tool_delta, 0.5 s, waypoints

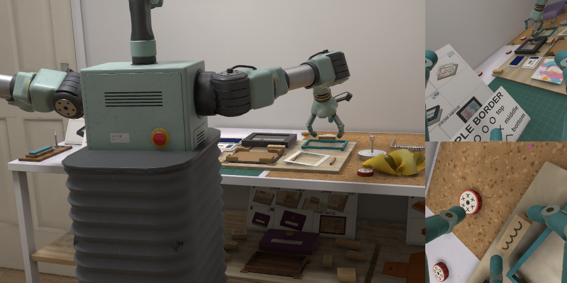R 387 456 2105, 20 85 49, -34 53 -78, 83, tips 0 -49 146, 44 25 146, -43 25 146. L -383 284 2002, 89 10 45, 46 -11 -88, 142, tips 0 82 147, 71 -41 147, -71 -41 147. Base. Camera 1313, -1 22 97, 100 5 0

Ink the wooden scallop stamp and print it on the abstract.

R501507513500501500501t500500500i500500500m499500500 L500500500500500500500 B500500500
